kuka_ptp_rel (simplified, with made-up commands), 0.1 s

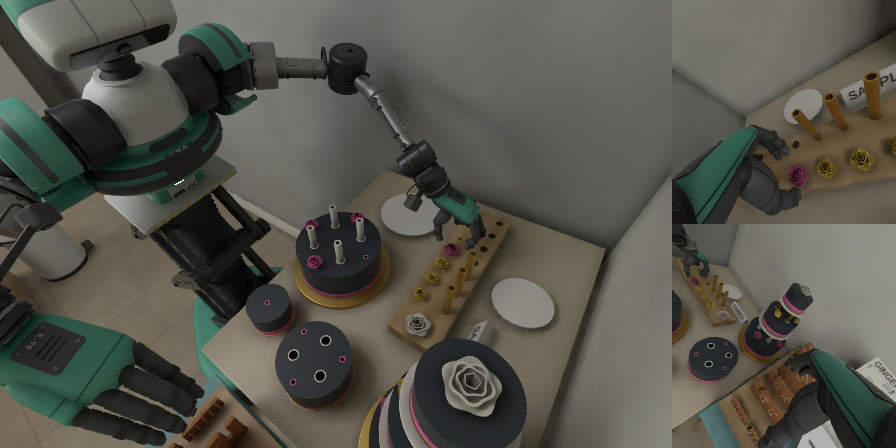R joints 57 60 -19 108 74 -90 6, 519 -294 314, 1 0 -100, 91 41 1, 96, tips 15 -12 123, 21 106 124, 4 106 125, -13 107 122, -28 104 102. L joints 86 50 -93 82 50 -56 63, 644 289 77, -1 0 -100, -96 -27 1, 47, tips 15 -16 125, 24 -78 125, 6 -78 125, -10 -40 66, -21 -39 60. Torso joints 222. Base. Camera 796 -237 678, -49 50 -71, 78 62 -11

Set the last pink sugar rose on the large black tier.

L: PTP_REL {A1 -0.90, A2 -0.33, A3 -0.20, A4 -0.12, A5 -1.73, A6 0.37, A7 1.69}
L: GRIP(37.5)
